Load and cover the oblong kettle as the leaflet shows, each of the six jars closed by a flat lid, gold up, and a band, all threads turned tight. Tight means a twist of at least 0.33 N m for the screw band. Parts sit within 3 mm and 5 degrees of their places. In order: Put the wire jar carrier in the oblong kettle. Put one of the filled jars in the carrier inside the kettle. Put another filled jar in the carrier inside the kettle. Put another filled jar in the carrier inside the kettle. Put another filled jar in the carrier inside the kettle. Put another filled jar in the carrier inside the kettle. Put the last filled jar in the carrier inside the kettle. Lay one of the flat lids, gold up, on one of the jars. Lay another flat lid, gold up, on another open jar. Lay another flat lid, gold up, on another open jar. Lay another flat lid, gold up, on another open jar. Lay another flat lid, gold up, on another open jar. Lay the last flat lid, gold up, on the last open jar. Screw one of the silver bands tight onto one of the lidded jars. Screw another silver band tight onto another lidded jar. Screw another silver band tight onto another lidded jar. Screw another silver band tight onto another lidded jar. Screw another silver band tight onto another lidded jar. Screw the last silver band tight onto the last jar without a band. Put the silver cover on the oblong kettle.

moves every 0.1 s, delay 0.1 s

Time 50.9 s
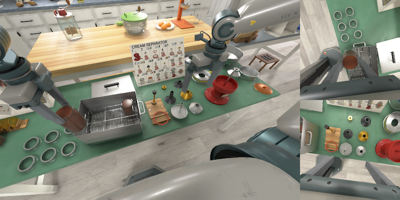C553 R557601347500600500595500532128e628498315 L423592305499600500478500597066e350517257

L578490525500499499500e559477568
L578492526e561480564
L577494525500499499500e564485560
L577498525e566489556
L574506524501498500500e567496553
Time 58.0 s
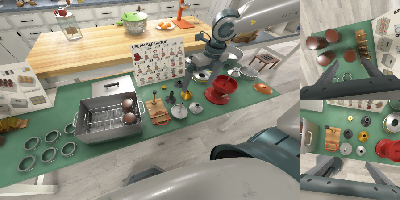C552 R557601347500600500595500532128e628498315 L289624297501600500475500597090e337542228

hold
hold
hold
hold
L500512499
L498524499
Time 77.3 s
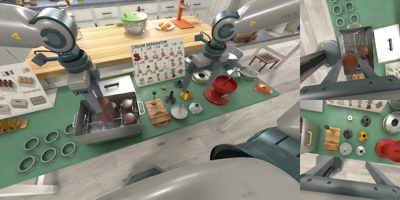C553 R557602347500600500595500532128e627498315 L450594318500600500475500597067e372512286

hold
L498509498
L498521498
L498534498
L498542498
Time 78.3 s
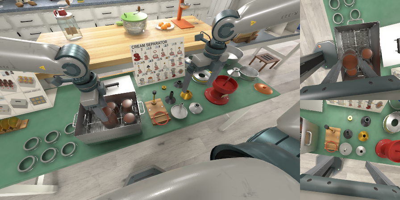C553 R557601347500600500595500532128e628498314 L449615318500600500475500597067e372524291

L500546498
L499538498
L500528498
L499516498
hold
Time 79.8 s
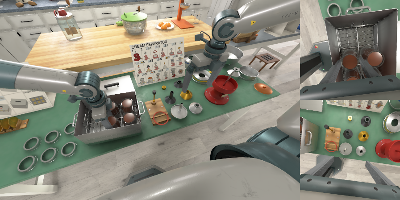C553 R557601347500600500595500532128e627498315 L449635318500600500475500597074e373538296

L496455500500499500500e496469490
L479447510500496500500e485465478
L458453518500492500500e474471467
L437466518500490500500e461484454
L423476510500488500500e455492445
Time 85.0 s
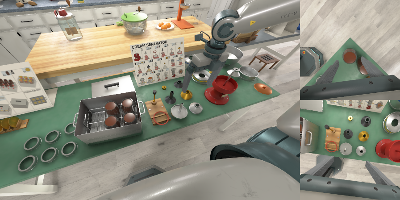C552 R557601347500600500595500532128e628498315 L277627251500600500405500533090e338551193

L501530498
L501521499
hold
hold
hold
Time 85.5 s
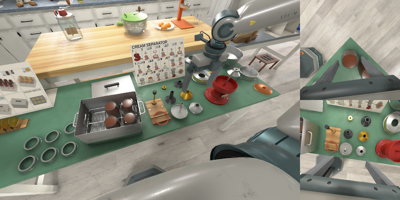C552 R557601347500600500595500532128e628498315 L277637251501600500406500533090e338552194

hold
L501499499500500500460
L501499499500500500460
L501499499500500500460
L501499500500500501490
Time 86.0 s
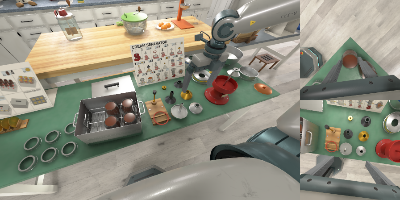C552 R557601347500600500595500532128e628498315 L277637251500600500406500533066e338552194

L501499500500500501490
L501498500500500500490
hold
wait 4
L501483499
L504468501
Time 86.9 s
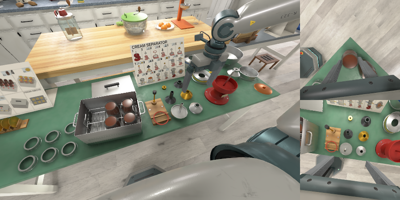C552 R557601348500600500595500532128e628498315 L277637251500600500406500533066e338552194

L517454509
L535449519
L551452528
L561458534
L565465537
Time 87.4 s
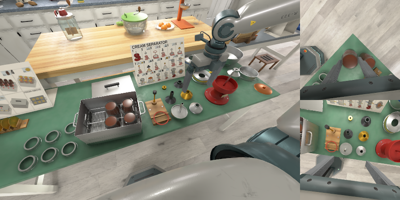C552 R558601347500600500595500532128e628498315 L287623257500600500406500533066e339551190

L568471538
L569474539
L570476539
L571477540
L571478540
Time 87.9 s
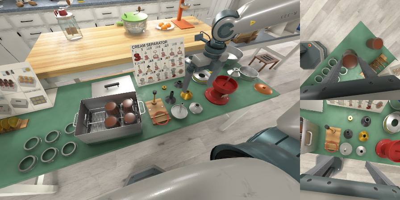C552 R557601347500600500595500532128e628498315 L311613271500600500405500533066e339550190

L571479540e495487530
L571480540e495484534
L571480540e496481539
L572481540
L571481539500500500500
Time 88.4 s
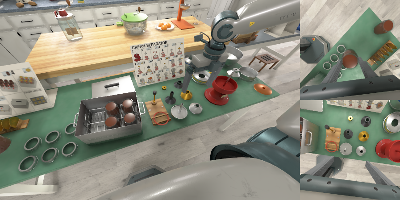C552 R557602347500600500595500532128e628498316 L337607287500600500405500533066e337546200

L571481539
L572482539
L571483540
L572484540e507477563
L571484540e511476566
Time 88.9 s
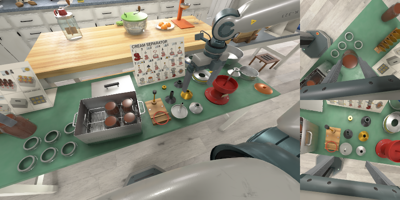C552 R557601347500600500595500532128e628498315 L363600302500600500405500533066e337538219

L571484540e515475568
L571485539e519477569
L571485540e524478571
L571486539e528479570
L571486540e532481570
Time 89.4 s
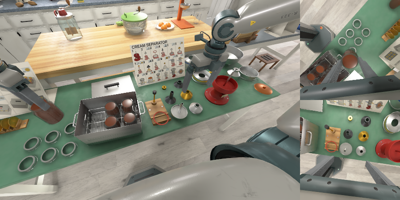C553 R557601347500600500595500532128e628498315 L390596318500600500405500533066e342530244

L571488539e537481569
L571491539e541484568
L567494537e542487563
L550496527e532493546
L530497515e520496527
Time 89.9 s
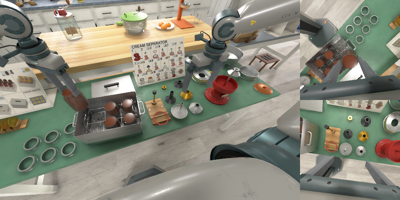C553 R557601347500600500595500532128e628498314 L416594333500600500405500533066e355523270

Le509499512
hold
hold
hold
hold
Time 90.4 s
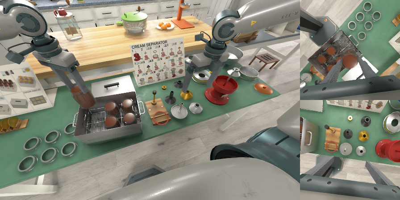C553 R557601347500600500595500532128e628498315 L421594336500600500405500533066e360522277

hold
L499497498
L498497497
hold
hold
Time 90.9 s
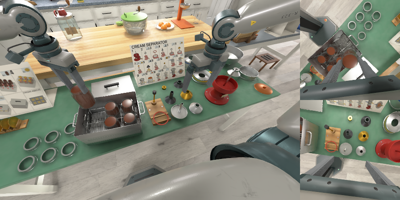C553 R557601347500600500595500532128e628498314 L421594336500600500405500533066e360522276

hold
hold
L500508499
L500520499
L500534498
L500542499
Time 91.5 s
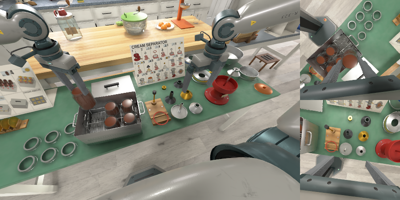C553 R557601347500600500595500532128e628498315 L421598336500600500405500533066e359523277

L500547498e499526508
L500549498e500526508
L500550498e500527508
L500550498e501527508
L500549498e501529508
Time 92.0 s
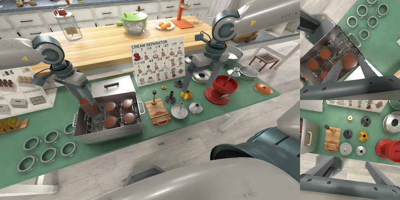C553 R557601347500600500595500532128e628498314 L421617336500600500405500533066e359533279

L500546498e502526507
L500538498e503522507
L500529498
hold
L500507498
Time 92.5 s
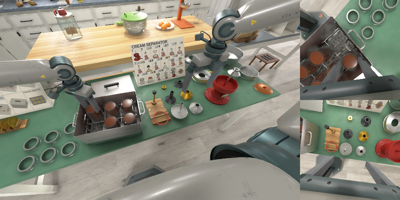C553 R557601347500600500595500532128e628498314 L421633336500600500405500533066e359542281

hold
hold
hold
L500500499500500500510
L500500499500500500508
hold
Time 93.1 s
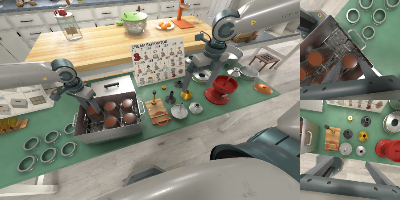C553 R557601347500600500595500532128e628498314 L421635336500600500405500533076e359544282

hold
L499487499
L499464499
L487451493
L467453483
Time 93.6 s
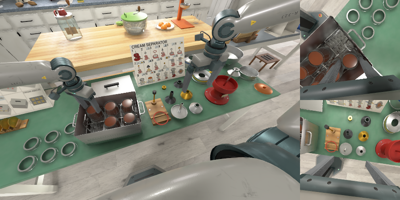C553 R557601347500600500595500532128e628498314 L420632336500600500405500533074e359542281

L445467473e468485449
L430480467e464493439
L423487464e464498432
L422491463e467502430
L422492463
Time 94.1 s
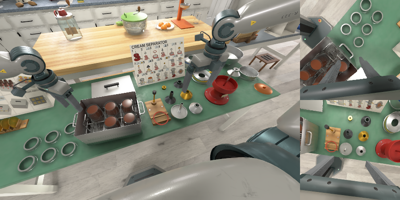C553 R557601347500600500595500532128e628498315 L402619327500600500405500533074e348536263

L422494463
L422495463
L421495463
L422495463e489507441
L422495463
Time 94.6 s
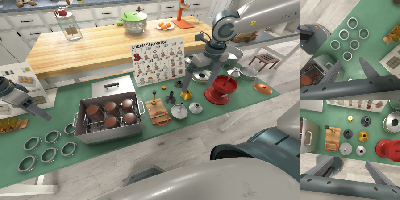C552 R557601347500600500595500532128e628498315 L372617314501600500406500533074e338540236

L422496463
L422496464
L422497463
L422497464
L422497463
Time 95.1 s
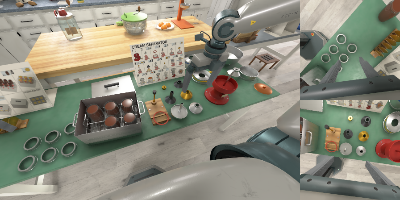C552 R557601347500600500595500532128e628498315 L342616300501600500406501533074e336543215

L422497463
L422497463
L422498463e502500487
L422498463
L422498464
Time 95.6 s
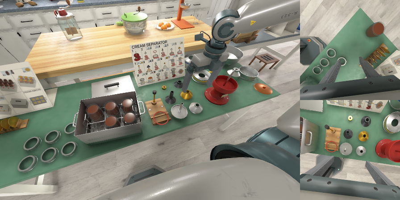C552 R557601347500600500595500532128e628498315 L312615286501600500406501533074e337546205

L422499464
L422500464
L425501466
L429503468
L437505471
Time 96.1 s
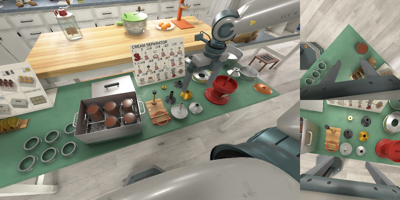C552 R557601347500600500595500532128e628498315 L282615273502600500406502533074e336546207

L456504480
hold
L491499496
L498498499
hold
